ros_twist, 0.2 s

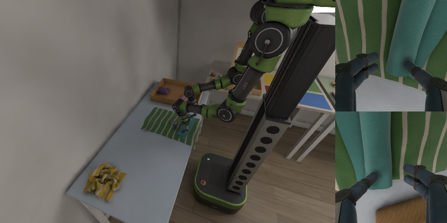R 414 -90 845, 25 0 -97, 97 0 25, 45, tips 0 -32 146, 12 30 146, -12 30 147. L 429 96 845, 25 0 -97, -97 0 -25, 44, tips 0 31 146, 12 -30 147, -12 -30 147. Base. Camera 212 902 1760, 27 -70 -66, -93 -36 0

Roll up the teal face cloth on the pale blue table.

right_twist: {linear: {x: -0.002, y: -0.002, z: -0.015}, angular: {x: -0.01, y: 0.51, z: 0.00}}
right_gripper: {position: 0.043}
right_thumb: {thumb_x: 0.000, thumb_y: 0.008, thumb_z: -0.001}
right_index: {index_x: 0.000, index_y: 0.000, index_z: 0.000}
right_middle: {middle_x: 0.000, middle_y: 0.000, middle_z: 0.000}
left_twist: {linear: {x: -0.001, y: 0.000, z: -0.012}, angular: {x: -0.01, y: 0.46, z: 0.01}}
left_gripper: {position: 0.045}
left_thumb: {thumb_x: 0.000, thumb_y: 0.000, thumb_z: 0.000}
left_index: {index_x: 0.000, index_y: 0.000, index_z: 0.000}
left_middle: {middle_x: 0.000, middle_y: 0.000, middle_z: 0.000}
cmd_vel: {linear: {x: 0.000, y: 0.000}, angular: {z: 0.00}}
